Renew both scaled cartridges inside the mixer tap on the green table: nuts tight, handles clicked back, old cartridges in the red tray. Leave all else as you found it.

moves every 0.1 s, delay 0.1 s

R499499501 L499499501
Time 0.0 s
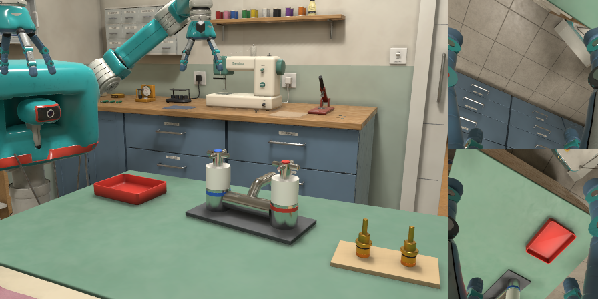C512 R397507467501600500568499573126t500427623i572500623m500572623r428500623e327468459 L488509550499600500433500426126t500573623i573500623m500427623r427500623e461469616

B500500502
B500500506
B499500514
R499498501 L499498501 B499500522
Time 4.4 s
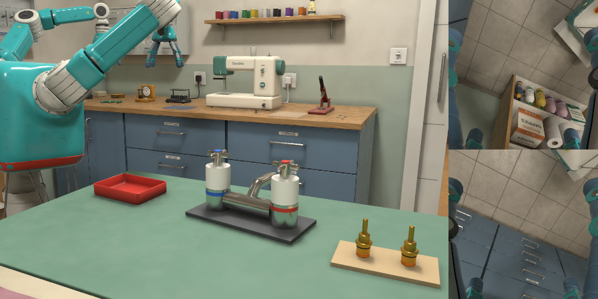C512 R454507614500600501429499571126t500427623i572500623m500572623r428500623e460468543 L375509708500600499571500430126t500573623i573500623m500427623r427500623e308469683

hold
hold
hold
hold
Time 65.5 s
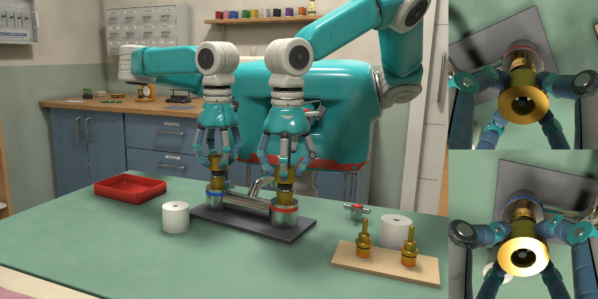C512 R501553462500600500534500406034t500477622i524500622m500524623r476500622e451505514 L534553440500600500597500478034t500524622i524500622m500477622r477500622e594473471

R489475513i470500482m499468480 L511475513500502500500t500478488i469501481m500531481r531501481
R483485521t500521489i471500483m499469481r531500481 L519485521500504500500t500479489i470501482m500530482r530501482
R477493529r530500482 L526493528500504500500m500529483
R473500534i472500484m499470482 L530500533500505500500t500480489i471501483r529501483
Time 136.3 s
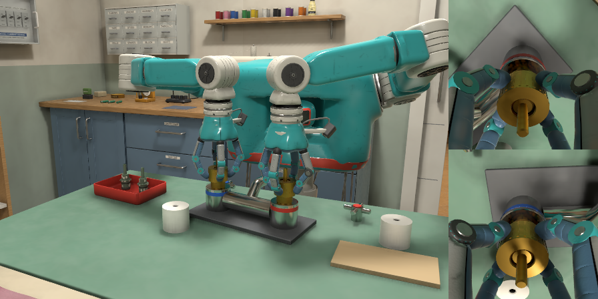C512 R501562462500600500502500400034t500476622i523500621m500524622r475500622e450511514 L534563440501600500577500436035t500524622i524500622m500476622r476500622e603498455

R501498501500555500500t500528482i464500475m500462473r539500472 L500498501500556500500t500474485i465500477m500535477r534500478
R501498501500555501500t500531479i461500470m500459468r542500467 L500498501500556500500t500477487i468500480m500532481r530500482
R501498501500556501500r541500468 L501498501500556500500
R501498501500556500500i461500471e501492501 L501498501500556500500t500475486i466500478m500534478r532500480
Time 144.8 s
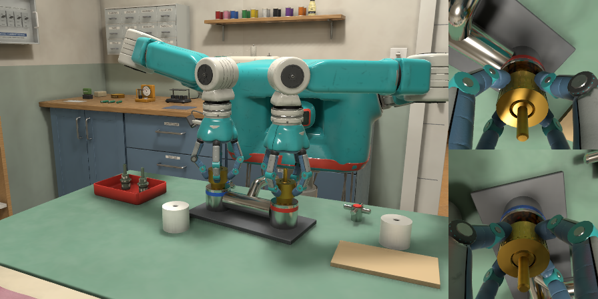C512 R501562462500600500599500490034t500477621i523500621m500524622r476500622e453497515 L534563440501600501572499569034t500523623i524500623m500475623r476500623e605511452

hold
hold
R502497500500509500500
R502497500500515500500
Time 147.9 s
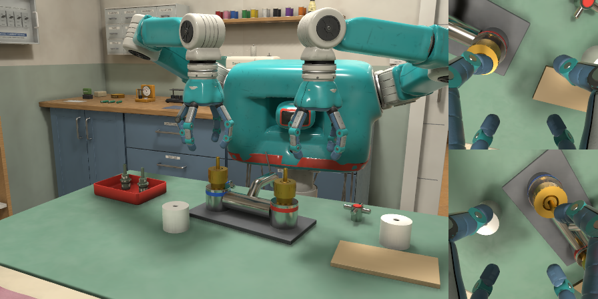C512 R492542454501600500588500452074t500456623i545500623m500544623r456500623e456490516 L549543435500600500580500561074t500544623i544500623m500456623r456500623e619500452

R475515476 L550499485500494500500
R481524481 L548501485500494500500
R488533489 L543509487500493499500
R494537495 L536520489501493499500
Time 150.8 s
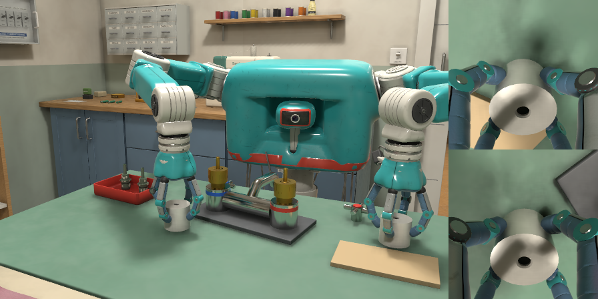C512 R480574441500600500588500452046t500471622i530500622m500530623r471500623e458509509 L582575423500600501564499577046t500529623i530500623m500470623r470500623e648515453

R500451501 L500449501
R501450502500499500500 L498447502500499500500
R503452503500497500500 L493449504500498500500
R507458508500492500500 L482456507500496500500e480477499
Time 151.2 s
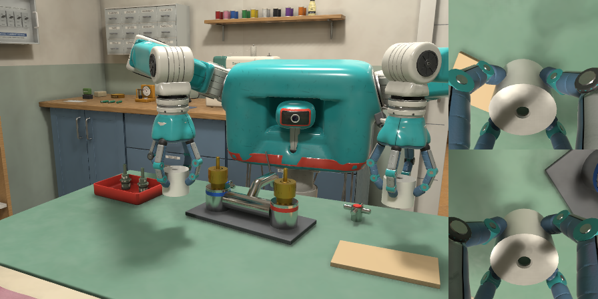C512 R480555441500600500588500453046t500471622i530500622m500530623r471500623e459500511 L581555424500600500564500577046t500529623i530500623m500470623r470500623e647507454

R511464512500488500500 L471464511500494500500
R514475516500485500500 L462476514499493500500
R517483517500483500500 L455487516499491500500
R516490516500483500500 L452495517500490500500
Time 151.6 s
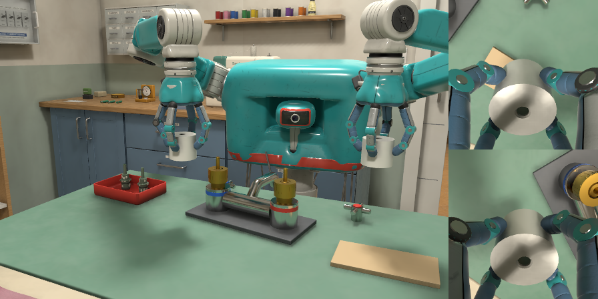C512 R484540446500600500595500468046t500471622i530500622m500530623r471500623e459492513 L569540428500600500557500582046t500529623i530500623m500470623r470500623e636499453

R516494516500483500500 L451498517500490500500
R516497517500483500500 L452498517500490500500
R516498517500483500500 L454498517500491500500
R516499517500483500500 L461500515500492501500
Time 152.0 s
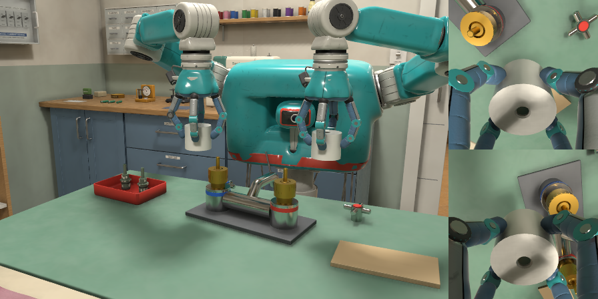C512 R491537453500600500600500494046t500471622i530500622m500530623r471500623e456490516 L548539435501600500544499590046t500529623i530500623m500470623r470500623e617497452

R516499517500483500500 L471502511499494501500
R516501516501483500500 L482508507499495500500
R514504513501484499500 L489512505500496500500
R509509509500487499500 L495509502
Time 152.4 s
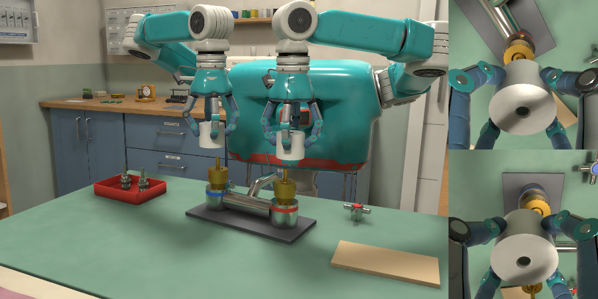C512 R498538460500600500598500520046t500471622i530500622m500530623r471500623e455489517 L535541439501600500535500594046t500529623i530500623m500470623r470500623e605498454

R504511505500490500500i469501485r531501484
R502506503i469501485r531501484
R501501502500498500500i469501485r531501484
Ri468501485r531501484
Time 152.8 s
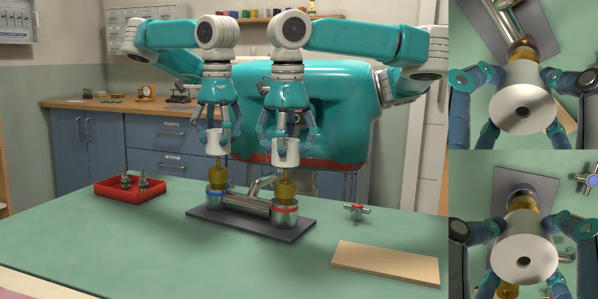C512 R501542462500600500594500534046t500471622i530500622m500530623r471500623e454491517 L533543440500600501533499594046t500529623i530500623m500470623r470500623e603499454

Ri468502485r531502484
Ri469502485r531502484
Ri469502485r531502484
R501500501i469502485r531502484 L500500501
R501502500i469502485r531502484 L500502502
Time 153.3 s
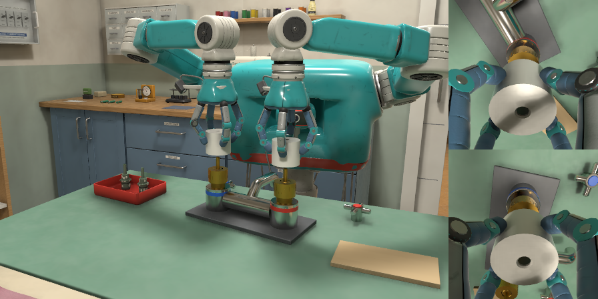C512 R501542462500600500594500535046t500471622i530500623m500530623r471500623e454491517 L533543440500600501533499594046t500529623i530500623m500470623r470500623e604499454

R501507500i469502485r531502484 L500507502
R500514500i469502485r531502484e499504499 L501513501
R501518501i469502485r531502484 L500518501
R501519501i469502485r531502484 L500519501
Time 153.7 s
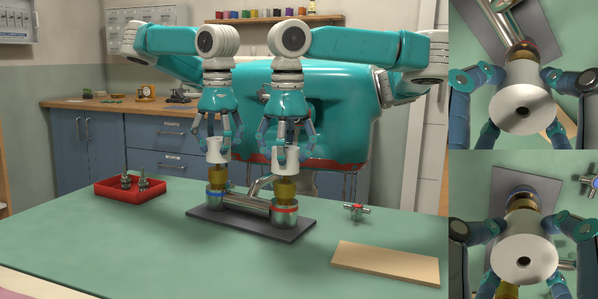C512 R501548462500600500594500535046t500471622i530500623m500530623r471500623e454493516 L533548440500600501533499594046t500529623i530500623m500470623r470500623e604501454

R501519501i469502485r531502484 L501519501
R500519501i469502485r531502484 L500519501
R501519501i469502485r531502484 L501519500
R501518501i469502485r531502484 L500518500
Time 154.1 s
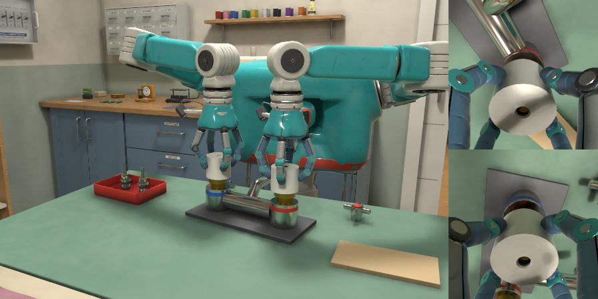C512 R501556462500600500594500535046t500471622i530500623m500530622r471500622e453496515 L533558440501600501533499594046t500529623i530500623m500470623r470500623e604506453

R501514501i468502485r531502485 L501513501
Ri468502485r531502485 L500505501
Ri468502485r531502485
Ri469502485r531502485
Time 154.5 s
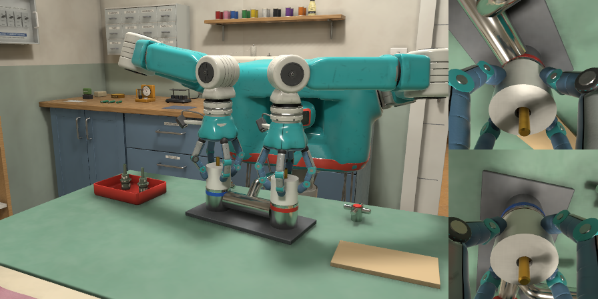C512 R501561462500600500594500535046t500471622i530500623m500530622r471500622e452499515 L533562440500600501533499594046t500529623i530500623m500470623r470500623e605509452

Ri469503485r531503485
Rt500512496i483501494m500483494r517501494 Lt500488496i483500494m500517494r517500494
Rt500499500i499500500m500499500r501500500 L500499501t500501500i499500500m500501500r501500500
R501498500t500499500i501500500m500501500r499500500 L500497501t500501500i501500500m500499500r499500500
R501496500t500498500i502500500m500502500r498500500 L501495501t500502500i502500500m500498500r498500500
R501488500t500497500i503500500m500503500r497500500 L501488501t500503500i503500500m500497500r497500500
R500476501t500493500i507500500m500507500r492500500 L500476501t500508500i508500500m500493500r493500500
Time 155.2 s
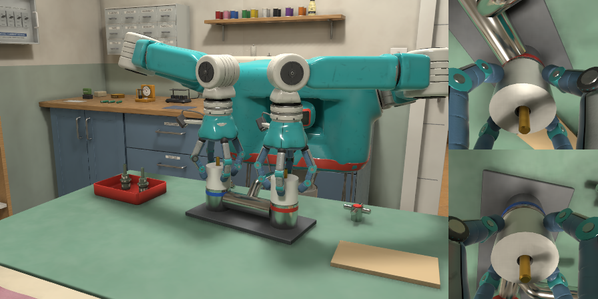C512 R501560462500600500594500535051t500468623i533500623m500533623r469500623e452499515 L533561440500600501533499594051t500532623i532500623m500467623r468500623e605509452

R500468502t500493500i507500500 L501468501r493500500
R500465502i505500500 L502465501500499500500
R501469507500501500500i502500500r497500500 L507469503500498500500e505481503
R502475516 L516476505500496500500i501500500
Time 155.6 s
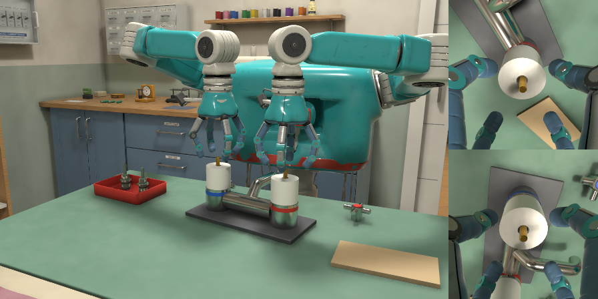C512 R501547462500600500594500535064t500461623i540500623m500539623r462500623e453494516 L534548440500600501532499595064t500539623i539500623m500461623r461500623e604503453

R504484527500502500500 L526484508499494500500
R505492535501503500500 L534492511500492500500
R506499540501503500500 L540498513500491500500
R506504542500504500500 L545499513500490500500
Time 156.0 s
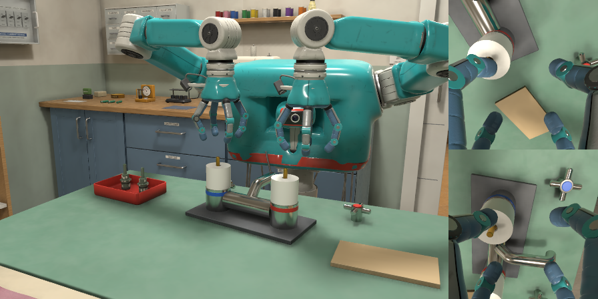C512 R503542474500600500595500531065t500461623i540500623m500539623r461500623e449489522 L546543444500600500523500597065t500539623i540500623m500461623r461500623e615498453

R506513539500504500500 L547501514500489500500
R505525533500504500500 L545504514501488500500
R503535522501504500500 L538513511501488500500
R501541512501503500500 L531525509500488500500
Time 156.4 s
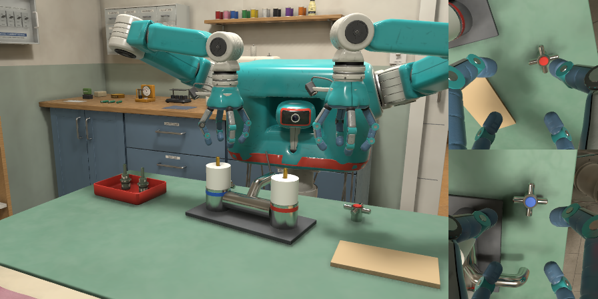C512 R505551490500600499597500526065t500461623i540500623m500539623r461500623e444488527 L566545449500600500506500600065t500539623i540500623m500461623r461500623e636498453

R501539505500502500500 L522535506500489499500
R501532502500502500500e501513493 L512541503500490499500e510515499
R500521501 L504539502500492500500e504514498
R500508500 L501532501500494500500
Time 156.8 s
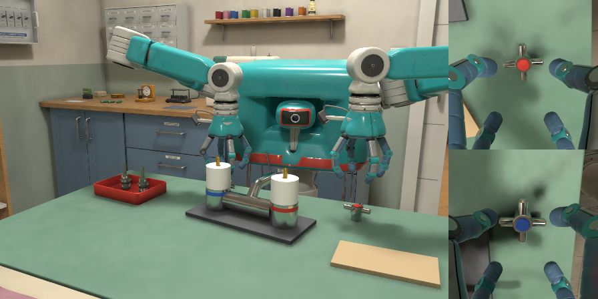C512 R505567491500600500598500522065t500461623i540500623m500539623r461500623e443495524 L574561451501600500489500599065t500539623i540500623m500461623r461500623e646503454

L500521501500496500500
L500508501
hold
hold
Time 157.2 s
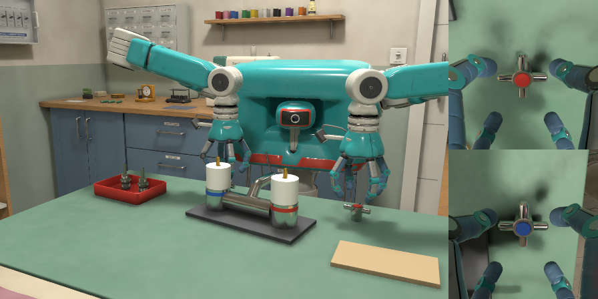C512 R505568491500600500598500522065t500461623i540500623m500539623r461500623e443496523 L574569451500600500485500599065t500539623i540500623m500461623r461500623e646507453

hold
L500499501
R499499501
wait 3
R501508500t500508500i492500500m500492500r508500500 L501508500t500492500i492500500m500508500r508500500
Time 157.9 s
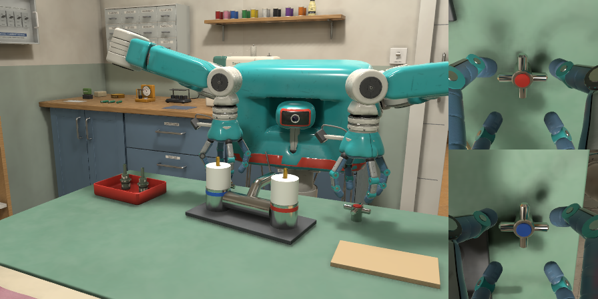C512 R505568491500600500598500522065t500461623i540500623m500539623r461500623e443496524 L574569451500600500485500599065t500539623i540500623m500461623r461500623e646507453

R502518500t500511500i488500500m500488500r512500500 L500518499500502500500t500488500i488500500m500512500r512500500
R501522500t500511500i488500500m500488500r512500500 L500522499t500488500i488500500m500512500r512500500
R500520500t500511500i488500500m500489500r512500500 L500520500500502500500t500488500i488500500m500512500r512500500
R501515501t500511500i488500500m500489500r512500500 L501515501t500488500i488500500m500512500r512500500
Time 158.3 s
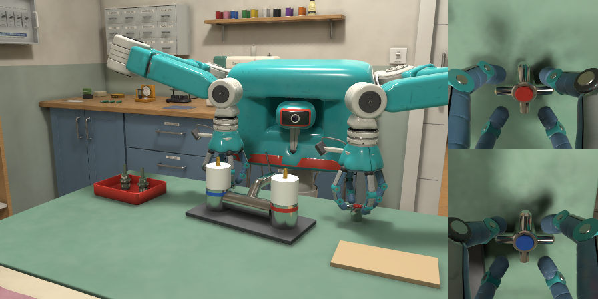C512 R505576491500600500598500522043t500472623i529500623m500528623r472500623e443500522 L574577451500600500487500599042t500527623i529500623m500472623r472500623e645511452

R501509501t500511500i488500500m500488500r512500500 L501509500t500488500i488500500m500512500r512500500
Rt500506500i493500500m500493500r507500500 L500504500t500496499i494500498m500506498r506500498
R500500501t500509496i486500494m500486494r514500494 Lt500487493i479500489m500520489r520500489
Rt500517489i473500482m500475483r525500483 L500499501t500475483i465500474m500534474r534500474
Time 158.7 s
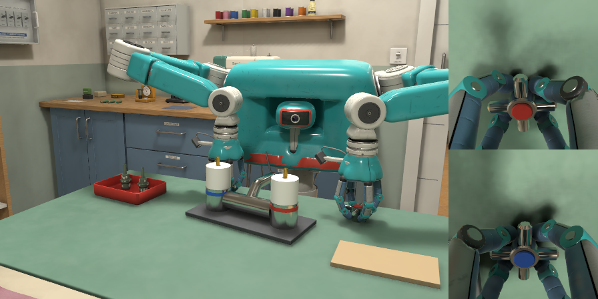C512 R505580491500600500598500522021t500483623i518500624m500517623r483500623e443503521 L574581451500600500488500599020t500516623i517500622m500483622r483500622e645514452

Rt500519488i472500480m500473481r527500481 Lt500473481i464500472m500536472r535500472
Rt500521486i469500477m500471479r528500479 Lt500473481i464500471m500536472r535500472
Rt500520487m500472480 Lt500473480i464500470m500536471
Ri470500478r527500480 Lr535500471
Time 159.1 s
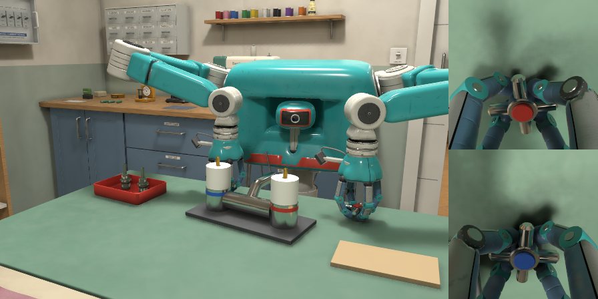C512 R505580491500600500598500522015t500486621i516500622m500514621r487500621e443503521 L574581451500600500488500599015t500514622i515500621m500486621r486500621e645514452

Lm500536470
hold
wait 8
R500496501 L501496501
R500484501 L501484501
